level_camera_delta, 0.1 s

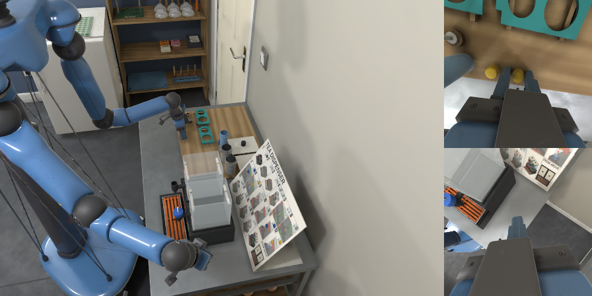R -26 994 537, 31 82 48, 84 0 -54, 0. L -164 1170 1291, 17 98 4, 22 0 -98, 32. Base. Camera 1194, 2 70 72, 100 -3 0

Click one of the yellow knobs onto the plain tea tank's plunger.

R500500500500500500501 L500500500500500500468 B500500500
